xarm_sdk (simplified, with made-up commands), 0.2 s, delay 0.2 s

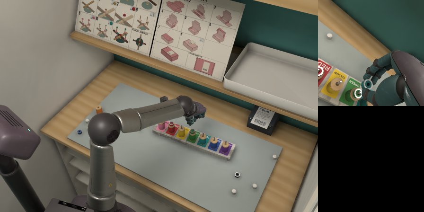R 552 -204 145, 0 0 -100, 98 -19 0, 12, tips 15 32 124, 24 60 125, 7 59 124, -10 42 56, -22 41 51. Base. Camera -416 -421 1277, 65 24 -72, 31 -95 -4
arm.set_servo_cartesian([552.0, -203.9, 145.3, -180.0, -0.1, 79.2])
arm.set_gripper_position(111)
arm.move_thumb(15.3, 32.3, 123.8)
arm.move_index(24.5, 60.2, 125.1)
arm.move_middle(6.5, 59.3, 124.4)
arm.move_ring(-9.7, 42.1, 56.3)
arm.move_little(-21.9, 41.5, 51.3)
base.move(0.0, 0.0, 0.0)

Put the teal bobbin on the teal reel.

arm.set_servo_cartesian([536.4, -261.9, 124.8, -179.9, -0.1, 78.4])
arm.set_gripper_position(1)
arm.move_thumb(16.5, 43.9, 120.2)
arm.move_index(23.0, 53.2, 122.9)
arm.move_middle(6.2, 54.3, 122.4)
arm.move_ring(-9.9, 41.6, 56.7)
arm.move_little(-21.2, 40.6, 52.1)
base.move(0.1, 0.2, 0.0)
